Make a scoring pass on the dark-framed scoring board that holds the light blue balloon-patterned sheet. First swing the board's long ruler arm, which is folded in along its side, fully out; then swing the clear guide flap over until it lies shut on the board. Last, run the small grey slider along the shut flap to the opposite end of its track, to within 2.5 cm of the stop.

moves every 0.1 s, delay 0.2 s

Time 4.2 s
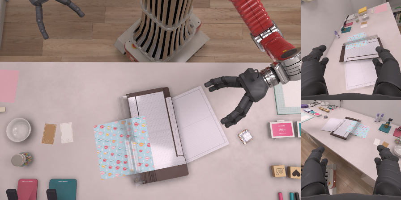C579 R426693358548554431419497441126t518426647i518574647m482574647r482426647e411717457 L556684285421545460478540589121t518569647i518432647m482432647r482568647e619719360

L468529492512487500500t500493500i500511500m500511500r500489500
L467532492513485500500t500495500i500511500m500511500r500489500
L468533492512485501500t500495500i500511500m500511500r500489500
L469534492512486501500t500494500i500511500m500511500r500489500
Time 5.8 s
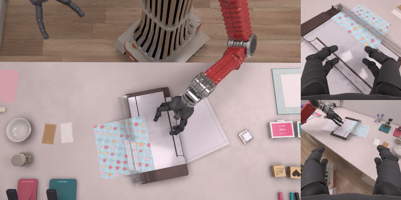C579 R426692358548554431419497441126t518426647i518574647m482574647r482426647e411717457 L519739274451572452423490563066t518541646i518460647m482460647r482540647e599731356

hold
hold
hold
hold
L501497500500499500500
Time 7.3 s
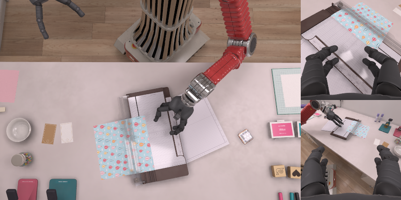C579 R426692358548554431419497441126t518426647i518574647m482574647r482426647e411717457 L519741274451572451423490563066t518541646i518459647m482459647r482541647e599732357

L501504500
L500499501
L500498501
Lm500499500
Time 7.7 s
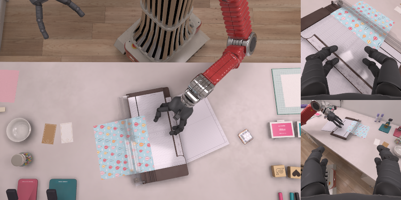C579 R426692359548554431419497441126t518426647i518574647m482574647r482426647e411717457 L519743274451572451423491563066t518541646i518459647m482460647r482541647e599732358

hold
hold
hold
L502500500
L504501501
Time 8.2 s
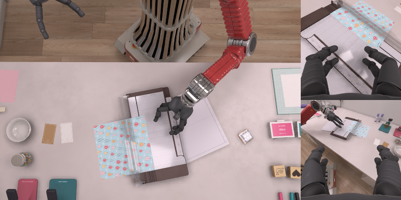C579 R426692358548554431419497441126t518426647i518574647m482574647r482426647e411717457 L519742275451572451423490563066t518541646i518459647m482459647r482541647e599732358

L511500501500498500500
L518500502500496500500
L528500499500493500500
L537500496501491500500
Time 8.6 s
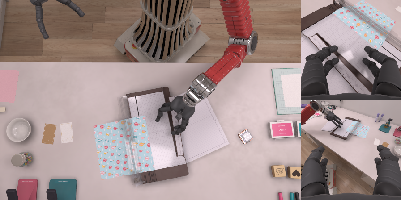C579 R426692358548554431419497441126t518426647i518574647m482574647r482426647e411717457 L522743275452572450422491561066t518541646i518459647m482460646r482541647e600732359

L542500490501490500500e511499515
L544500483500489500500e508499512
L544500475499489500500e506498505
L543500468499489501500m500498501e505496498
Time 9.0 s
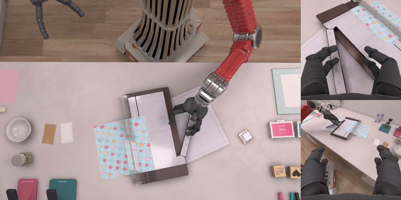C579 R426692358548554431419497441126t518426647i518574647m482574647r482426647e411717457 L537743272459572445415490551066t518541646i518459647m482460646r482541647e605731365

L537500463499491501500e502495490
L532500460498493501500e499495484
L524500461498495501500m500498501
L518500464498496501500
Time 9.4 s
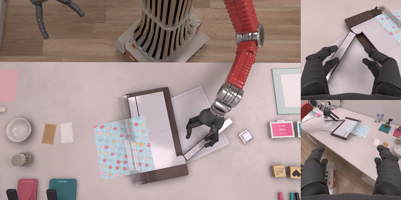C579 R426692359548554431419497441126t518426647i518574647m482574647r482426647e411717457 L553742258466571439409490539066t518541646i518459647m482460647r482541647e607730364

L511500470m500496500
L506500477499499501500m500497500
L503498488m500500499
hold
